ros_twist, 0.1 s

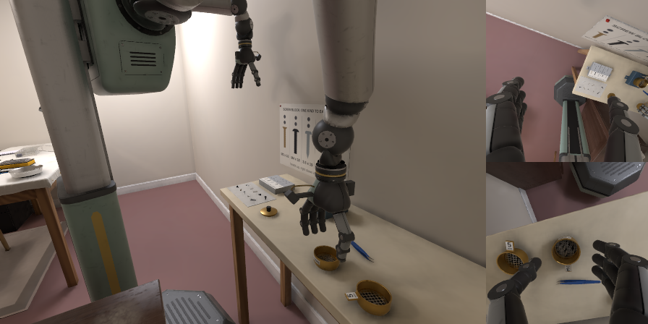R 270 -492 63, 0 0 -100, 42 91 0, 81, tips 0 -50 145, 23 48 146, 0 48 147, -23 48 147. L 567 108 427, 0 0 -100, 0 -100 0, 126, tips 0 76 145, 23 -74 147, 0 -74 147, -23 -74 147. Base. Camera -140 -724 385, 59 75 -29, 77 -63 -6

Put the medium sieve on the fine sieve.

right_twist: {linear: {x: -0.002, y: -0.007, z: -0.068}, angular: {x: 0.01, y: 0.00, z: 0.08}}
right_gripper: {position: 0.072}
right_thumb: {thumb_x: 0.000, thumb_y: 0.000, thumb_z: 0.000}
right_index: {index_x: 0.000, index_y: 0.000, index_z: 0.000}
right_middle: {middle_x: 0.000, middle_y: -0.013, middle_z: 0.002}
right_ring: {ring_x: 0.000, ring_y: -0.013, ring_z: 0.002}
left_twist: {linear: {x: 0.000, y: 0.000, z: 0.000}, angular: {x: 0.00, y: 0.00, z: 0.00}}
left_gripper: {position: 0.126}
left_thumb: {thumb_x: 0.000, thumb_y: 0.000, thumb_z: 0.000}
left_index: {index_x: 0.000, index_y: 0.000, index_z: 0.000}
left_middle: {middle_x: 0.000, middle_y: 0.000, middle_z: 0.000}
left_ring: {ring_x: 0.000, ring_y: 0.000, ring_z: 0.000}
cmd_vel: {linear: {x: 0.000, y: 0.000}, angular: {z: 0.00}}
